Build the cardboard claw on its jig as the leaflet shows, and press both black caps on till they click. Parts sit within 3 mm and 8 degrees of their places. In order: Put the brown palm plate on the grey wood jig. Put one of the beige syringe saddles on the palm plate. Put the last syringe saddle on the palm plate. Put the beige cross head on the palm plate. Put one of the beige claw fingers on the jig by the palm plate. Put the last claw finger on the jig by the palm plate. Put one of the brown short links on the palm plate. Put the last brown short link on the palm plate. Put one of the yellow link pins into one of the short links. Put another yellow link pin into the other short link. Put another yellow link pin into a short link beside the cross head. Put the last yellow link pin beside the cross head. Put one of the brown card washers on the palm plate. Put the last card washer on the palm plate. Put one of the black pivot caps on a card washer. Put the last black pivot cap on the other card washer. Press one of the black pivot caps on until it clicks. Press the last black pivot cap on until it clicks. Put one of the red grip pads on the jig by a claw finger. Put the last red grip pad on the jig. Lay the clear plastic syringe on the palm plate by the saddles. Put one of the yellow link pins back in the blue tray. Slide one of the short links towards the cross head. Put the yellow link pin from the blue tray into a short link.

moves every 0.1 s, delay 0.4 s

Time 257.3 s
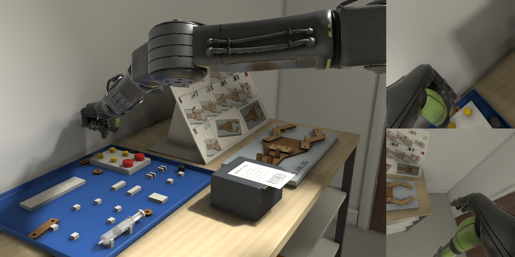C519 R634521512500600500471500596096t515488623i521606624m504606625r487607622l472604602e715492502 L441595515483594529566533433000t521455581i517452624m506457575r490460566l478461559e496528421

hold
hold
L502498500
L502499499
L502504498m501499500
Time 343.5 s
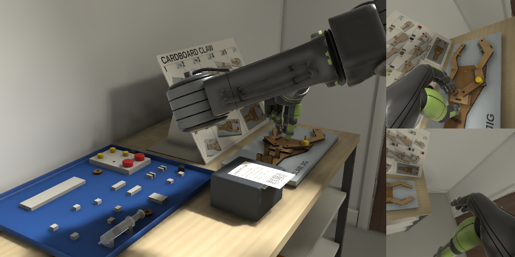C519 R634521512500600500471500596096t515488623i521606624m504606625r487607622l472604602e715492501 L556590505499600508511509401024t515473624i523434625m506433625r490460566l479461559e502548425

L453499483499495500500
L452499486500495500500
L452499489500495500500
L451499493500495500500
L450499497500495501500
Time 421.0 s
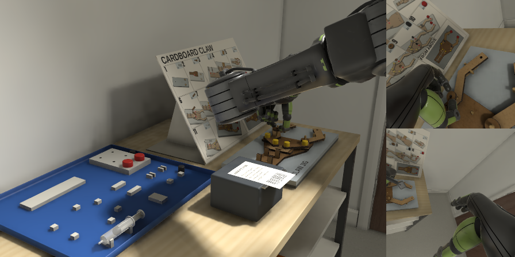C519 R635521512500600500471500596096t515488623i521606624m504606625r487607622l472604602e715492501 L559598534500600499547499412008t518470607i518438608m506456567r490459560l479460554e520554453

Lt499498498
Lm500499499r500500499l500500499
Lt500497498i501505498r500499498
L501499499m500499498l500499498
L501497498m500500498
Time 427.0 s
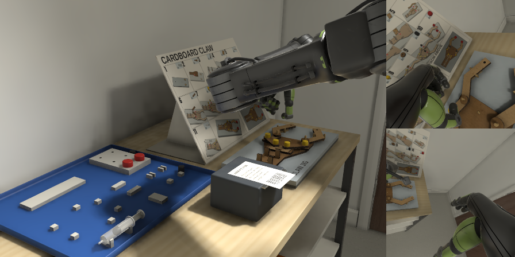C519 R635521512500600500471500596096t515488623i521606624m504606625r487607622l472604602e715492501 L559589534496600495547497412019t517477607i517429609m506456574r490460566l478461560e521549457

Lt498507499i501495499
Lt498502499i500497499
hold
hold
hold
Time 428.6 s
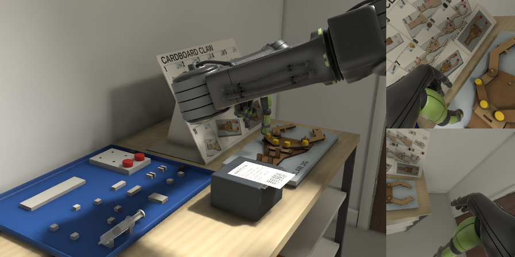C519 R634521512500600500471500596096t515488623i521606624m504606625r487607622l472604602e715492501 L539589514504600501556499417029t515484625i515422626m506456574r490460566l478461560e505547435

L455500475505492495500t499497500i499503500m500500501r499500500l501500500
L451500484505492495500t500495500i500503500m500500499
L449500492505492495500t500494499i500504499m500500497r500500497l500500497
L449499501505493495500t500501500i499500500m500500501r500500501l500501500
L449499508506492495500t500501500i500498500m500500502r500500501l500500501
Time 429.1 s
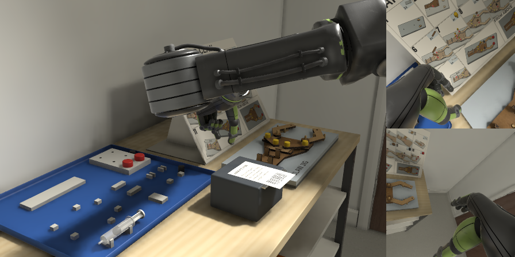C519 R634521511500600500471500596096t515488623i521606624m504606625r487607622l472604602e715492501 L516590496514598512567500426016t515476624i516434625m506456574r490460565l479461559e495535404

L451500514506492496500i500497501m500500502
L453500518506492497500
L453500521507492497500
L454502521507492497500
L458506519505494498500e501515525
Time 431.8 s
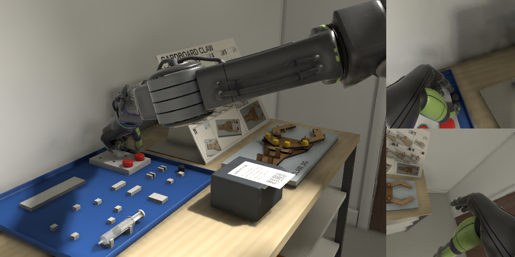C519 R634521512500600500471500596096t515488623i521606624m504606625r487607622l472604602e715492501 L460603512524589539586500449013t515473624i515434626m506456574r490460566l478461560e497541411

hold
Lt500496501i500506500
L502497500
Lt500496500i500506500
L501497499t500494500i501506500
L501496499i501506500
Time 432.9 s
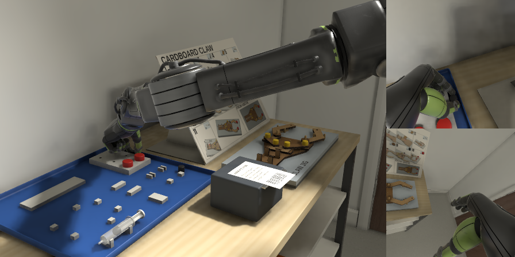C519 R634521512500600500471500596096t515488623i521606624m504606625r487607622l472604602e715492501 L461604513524589539586500449005t515468625i516441627m506456574r490460566l478461560e497542412

Lm500500497r500500497l501500498
L501497499m500500497l500500498
Lm500500497r500500497l500500498
hold
L501497500m500500497r500499497l500499498
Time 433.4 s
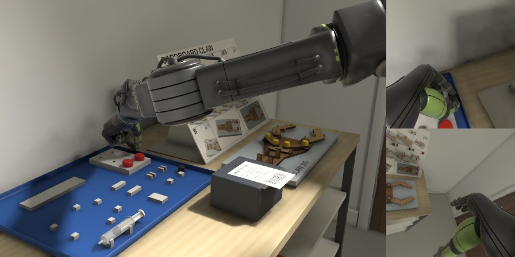C519 R634521512500600500471500596096t515488623i521606624m504606625r487607622l472604602e715492501 L461599513523589539586500449003t515468624i516442626m506456571r490460563l479460556e497540411

L502487499
L505477498m500500497r500499498l500499498
L517476491500503500500
L531481483500506500500
L540487477500509500500t502490497m500499498r500499499l500499499
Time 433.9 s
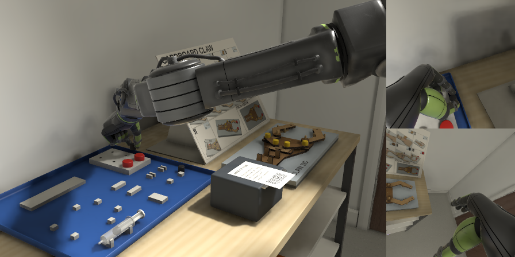C519 R634521512500600500471500596096t515488623i521606624m504606625r487607622l472604602e715492501 L461599513524589539586500449004t515468624i516442626m506456566r490460559l478460553e497540411

L546492475500511500500
L548496475500511500500
L548499477500511499500i501510496r500499499
L549499480500512499500
L551499484500512499500
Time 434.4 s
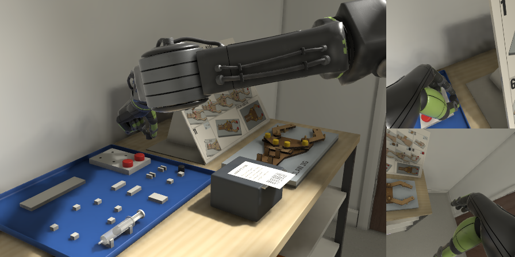C519 R634521511500600500471500596096t515488623i521606624m504606625r487607622l472604602e715492501 L475589505526589537580501441004t515467624i516442626m507455563r490459557l478458551e495532400

L553499492500512499500
L553499500500511499500
L551499511500511500500
L547499519499511500500
L544499527500511500500e499526530
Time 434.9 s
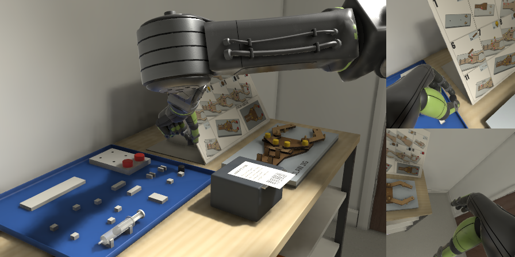C519 R634521512500600500471500596096t515488623i521606624m504606625r487607622l472604602e715492501 L501589494533589531566501425004t516467624i516442625m507455563r490458556l478458551e495522389

L540498533500511500500
L538498536500511500500
L538499536500511500500
L537499537501511500500
L536499537501510500500
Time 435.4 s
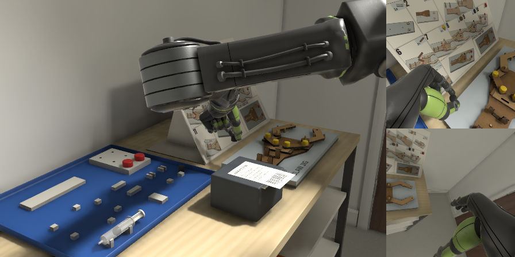C519 R634521512500600500471500596096t515488623i521606624m504606625r487607622l472604602e715492501 L527589503539589522549501413004t516467624i516442625m507455563r490458556l478458551e495531398

L533499534500509501500
L530499530500507501500
L526500525501504500500
L520502519
L512503512
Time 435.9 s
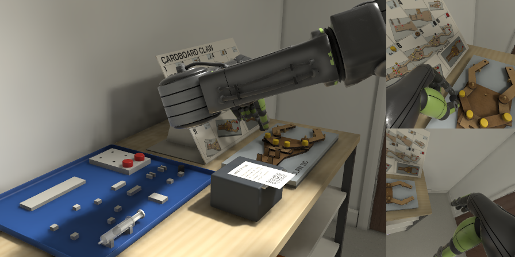C519 R634521512500600500471500596096t515488623i521606624m504606625r487607622l472604602e715492501 L548589523543589513530500405004t516467624i516442625m507455563r490458556l478458551e500545422

L506504505
L502503501
hold
hold
hold
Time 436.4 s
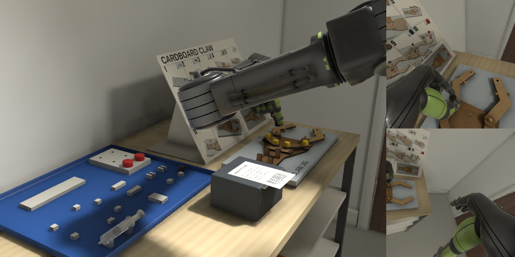C519 R635521512500600500471500596096t515488623i521606624m504606625r487607622l472604602e715492501 L559591535543589511524500403004t516467624i516442625m507455563r490458556l478458551e508551437

hold
Lt500490497r499499500
L500499499
hold
L500499499
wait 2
L500502499500500498500
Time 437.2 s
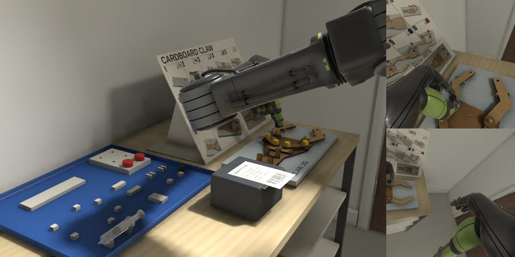C519 R634521512500600500471500596096t515488623i521606624m504606625r487607622l472604602e715492501 L559592535543589511525500403004t516467624i516442625m507455563r490457556l478458551e508551437

L499505499500500497500
L499505499500500498500
L501503499
L501502499
L501502499
hold
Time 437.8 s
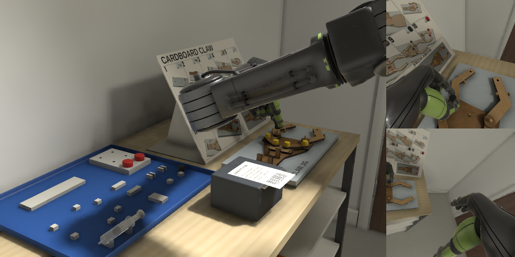C519 R634521512500600500471500596096t515488623i521606624m504606625r487607622l472604602e715492501 L559593535546588511525500403004t515467624i516442625m507455563r489457556l478458551e508552436

hold
hold
L500500499501500500500
L500502499502500500500
L500503499
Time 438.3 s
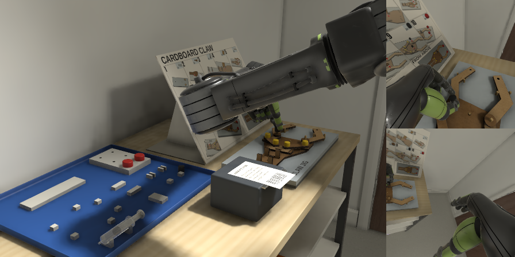C519 R634521512500600500471500596096t515488623i521606624m504606625r487607622l472604602e715492501 L559595535546588511525499403004t515467624i516442625m507455563r489457556l478458551e509553436

L501502499
L501501499e499498501
hold
L500499499
hold
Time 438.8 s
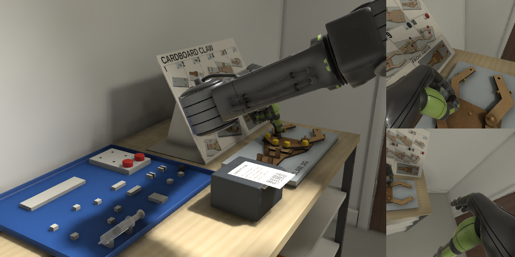C519 R634521512500600500471500596096t515488623i521606624m504606625r487607622l472604602e715492501 L559596535546588513525501403004t515467624i516442625m507455563r489457556l478458551e509553435

Lt500493498i501507498
Lt500497499i500503499
Lt500501500i500499500
Lt500503500i500497500
Lt500505500i499495500
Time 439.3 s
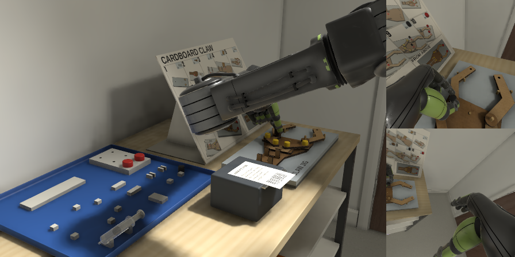C519 R634521512500600500471500596096t515488623i521606624m504606625r487607622l472604602e715492501 L559596535546588513525501403004t515467624i516442625m507455563r489457556l478458551e508553436

Lt500506500i499492500m500501505r500502503l501502503
Lt500503500i499495500m500501504r500501503l500501503
Lm500501507r500502507l500501504
Lt500499500r500500504
L500497499m500499504r500500503l501502504
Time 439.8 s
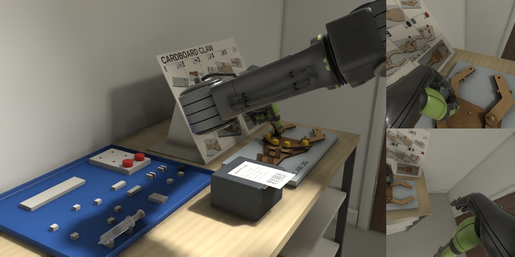C519 R634521512500600500471500596096t515488623i521606624m504606625r487607622l472604602e715492501 L559596535546588513525501403009t515471624i516439625m507455563r489457556l478458551e508553436

L500494499m499499503r500500502
L501490499l501501503
L500487498m500500502r500500502
L496488493m500500502r500500502
L490491486
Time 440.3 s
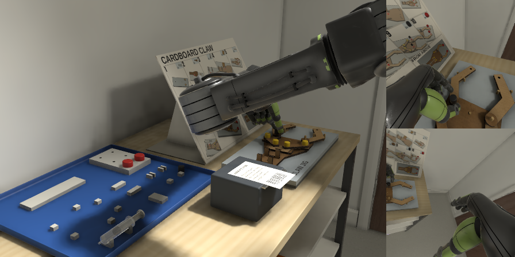C519 R634521512500600500471500596096t515488623i521606624m504606625r487607622l472604602e715492501 L559596535546588513525501403013t515473624i515433625m507456570r490459562l478460556e508553436

L484494477499497502500m500500501r500501501
L479496471499495504500
L478497468498493505500
L479498468497492506500
L479498470497491507500
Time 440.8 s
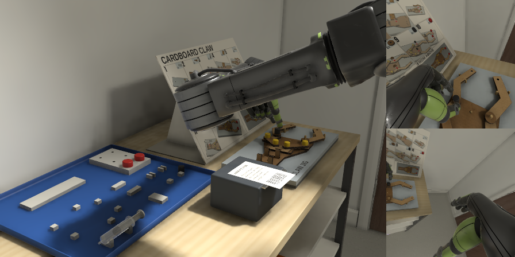C519 R635521512500600500471500596096t515488623i521606624m504606625r487607622l472604602e715492501 L557591532546588513525501403013t515473624i515433625m506456573r490459566l479461559e506550433

L477499471496491508500
L475499473496491508500
L474498474496491507500
L472498476496491507500e494483481
L470499478495491507500
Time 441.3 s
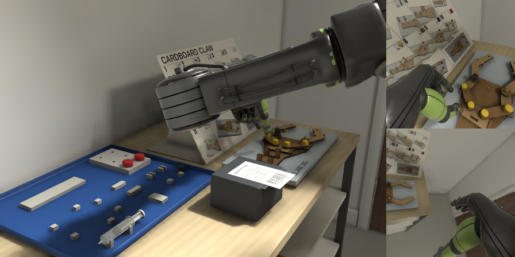C519 R634521511500600500471500596096t515488623i521606624m504606625r487607622l472604602e715492501 L544590515535593515538501408013t515473624i515433625m506456574r490460566l479461559e499545418

L469499481495491506500
L468499483495491506500
L467499485494491507500
L466499487494491507500
L465499488494491506500
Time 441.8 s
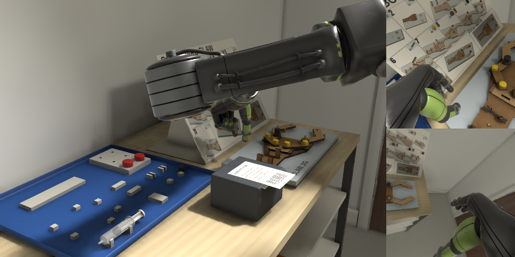C519 R634521512500600500471500596096t515488623i521606624m504606625r487607622l472604602e715492501 L527590502519597513554501416013t515473624i515433625m506456574r490460566l479461559e496537406

L465501489495491505500
L465504489496492505500
L468508489496494504500
L480515492
L492520496
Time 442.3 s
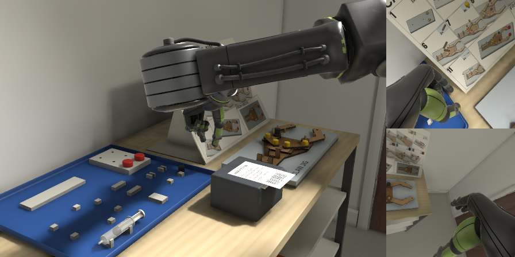C519 R634521512500600500471500596096t515488623i521606624m504606625r487607622l472604602e715492501 L508590494506600505568500427013t515473624i515433625m506456574r490460566l479461559e495532401

L499513499
hold
hold
hold
hold
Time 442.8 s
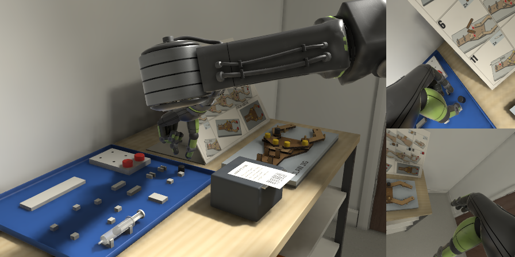C519 R634521512500600500471500596096t515488623i521606624m504606625r487607622l472604602e715492501 L493597489501600500574499433013t515473624i515433625m506456574r490460566l479461559e495531399

hold
hold
L502498500
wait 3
L500506500500499500500
L500513500
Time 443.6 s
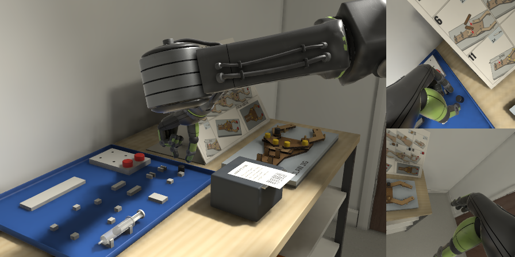C519 R634521512500600500471500596096t515488623i521606624m504606625r487607622l472604602e715492501 L494598489500600500574500433013t515473624i515433625m506456574r490460566l479461559e495532399

L500513499
L501508499
L502505499
L501503499
hold
hold
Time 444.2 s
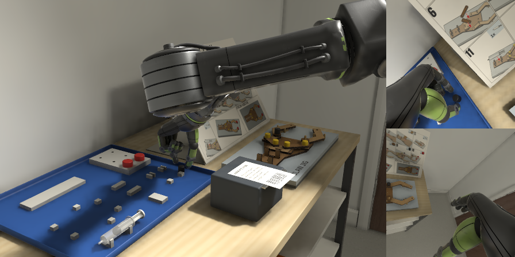C519 R634521512500600500471500596096t515488623i521606624m504606625r487607622l472604602e715492501 L493602490501600500575500434013t515473624i515433625m506456574r490460566l479461559e495534400

L501499500
hold
Lt500496500i501506500
hold
Lt500496500i501506500
Lt500496500i501506500
Li500505500
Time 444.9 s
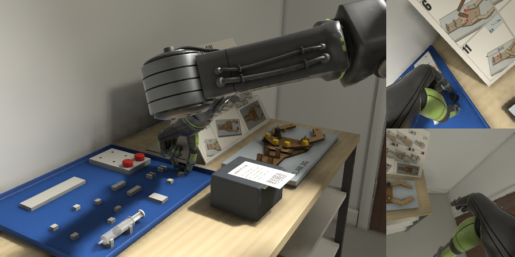C519 R634521512500600500471500596096t515488623i521606624m504606625r487607622l472604602e715492501 L493605490501600500575500434013t515473624i515433625m506456574r490460566l479461559e495535401

Lt500499500i500502499
Lt500495499i500506498m500500499r500500499
Lt501491497i502509496m500500497r500500497l501500497
L501498499t501490497i502509497
L501497499t501489497i502510497m500500497r500500497
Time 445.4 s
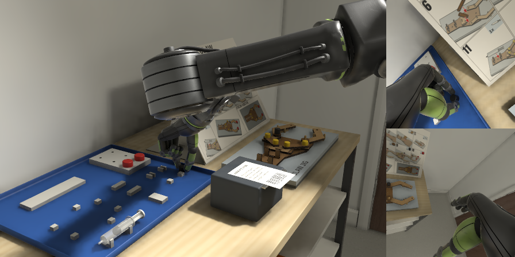C519 R634521512500600500471500596096t515488623i521606624m504606625r487607622l472604602e715492501 L493604490500600500575500434005t515469625i516440626m506456574r490460566l479461559e495535401

L501495500m500500497r500500497l501499498
L501492500m500500497l501499498
L501490499m500500497r500500497l500500498
L501489500m500500497l500500498
L501490500m500500497r500499497l500500498
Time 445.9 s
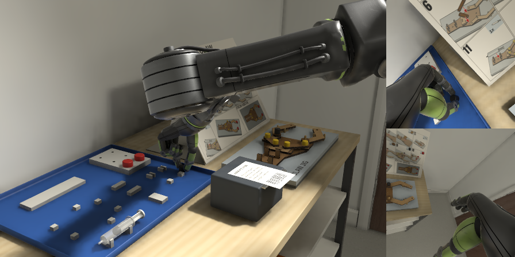C519 R634521512500600500471500596096t515488623i521606624m504606625r487607622l472604602e715492501 L493604490500600500575500434004t515468624i517442625m506456571r490460563l479461556e495535400

L501493499
Lm500500497r500499498l500499498
hold
hold
Lt502490497m500499499r500499499l500499499
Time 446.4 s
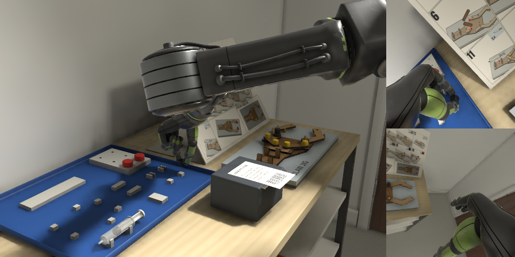C519 R634521512500600500471500596096t515488623i521606624m504606625r487607622l472604602e715492501 L493600490501600500575500434004t515468624i517442626m506456566r490460559l479460553e495533400

L501497500
L501488500
L504479501r500499499
L515476505500503500500
L528479511500508500500e499499510
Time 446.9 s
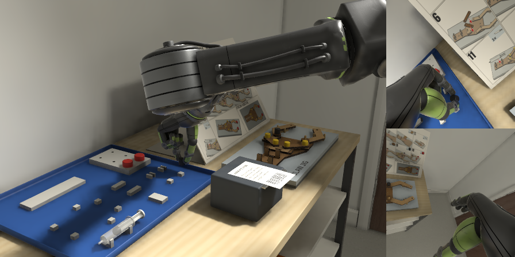C519 R634521512500600500471500596096t515488623i521606624m504606625r487607622l472604602e715492501 L493599490501600500575500434004t515467624i517442626m507455563r490459557l478459551e495533400

L539487516500511500500
L545494519500513501500
L547498520500514500500
L547499519500514499500
L547499519500514500500
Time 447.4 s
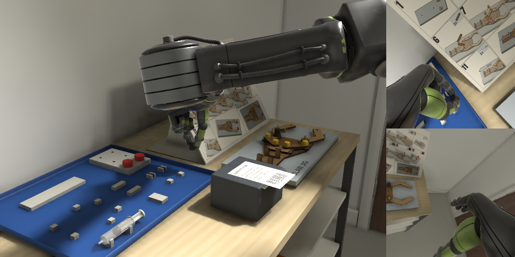C519 R634521511500600500471500596096t515488623i521606624m504606625r487607622l472604602e715492501 L502590493501600500570500428004t515467624i517442626m507455563r490458556l478458551e495531401

L547498519501515500500
L546499519501515500500
L546499519500514500500e511511532
L546499519500514499500
L546499519500514499500
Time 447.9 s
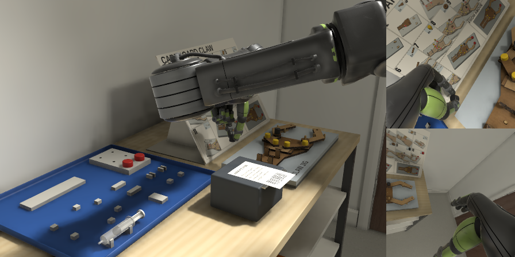C519 R634521512500600500471500596096t515488623i521606624m504606625r487607622l472604602e715492501 L527589504500600500548500412004t515467624i517442626m507455563r490458556l478458551e497540415

L546499518500514500500
L545499518500513500500
L542499517501511500500
L538500515501509500500e518504527
L531500512500505499500
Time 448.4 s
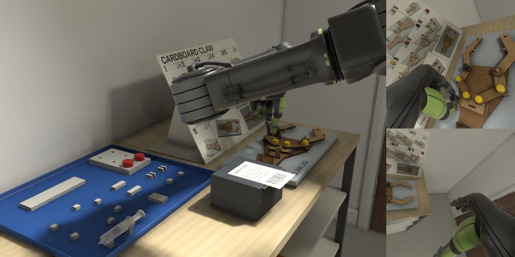C519 R634521512500600500471500596096t515488623i521606624m504606625r487607622l472604602e715492501 L553590515500600499522499402004t515467624i517442626m507455563r490458556l478458551e505547433

L524501509500502499500
L515504505
L506506502
hold
L500500499
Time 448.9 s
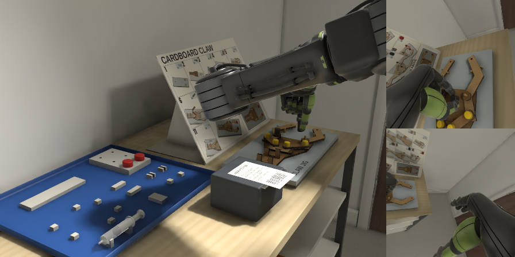C519 R635521512500600500471500596096t515488623i521606624m504606625r487607622l472604602e715492501 L574590523500600498506498400004t515467624i517442626m507455563r490458556l478458551e515551449

hold
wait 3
L499500498
hold
hold
hold
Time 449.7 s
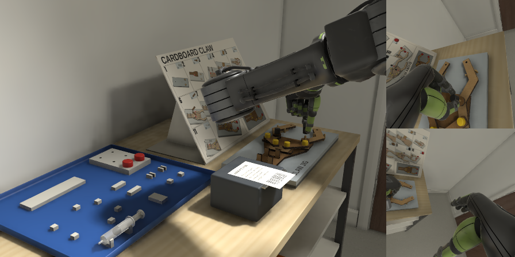C519 R635521512500600500471500596096t515488623i521606624m504606625r487607622l472604602e715492501 L576592525501600499505499400004t515467624i517442626m507455563r490458556l478458551e518553451

L499499499503500499500
L499500498505500498500
L499501498504500498500
L500501499
L500502499t503490498i501510497
L500503499
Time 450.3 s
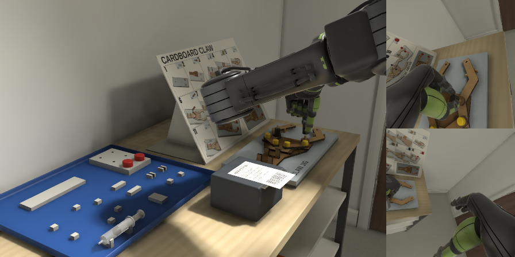C519 R635521512500600500471500596096t515488623i521606624m504606625r487607622l472604602e715492501 L576592524501600501505501400004t515467624i517442626m507455563r490458556l478458551e518553450

L500502499
L500502499
hold
hold
L500500499t500491497
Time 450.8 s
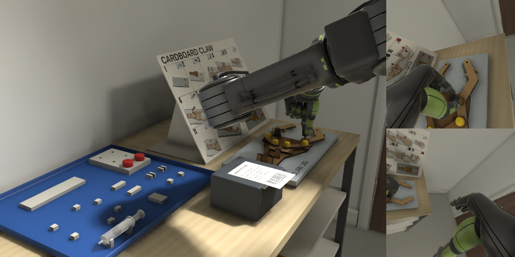C519 R635521512500600500471500596096t515488623i521606624m504606625r487607622l472604602e715492501 L576594524503600504505504400004t517467624i516442626m507455563r490458556l478458551e517555448

L500498499499500500500
L500498500495500500500
L501499501491500500500
L501500501493500501500
hold
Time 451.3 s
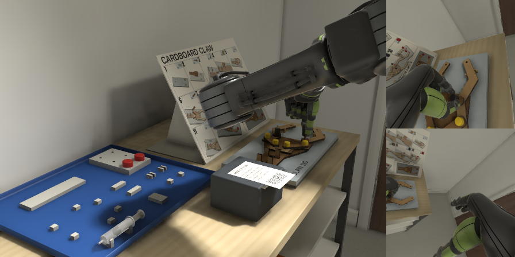C519 R635521512500600500471500596096t515488623i521606624m504606625r487607622l472604602e715492501 L576594524503600504505504400004t517467625i516442626m507455563r490458556l478458551e517555448

L500501498
L500502498
hold
hold
hold
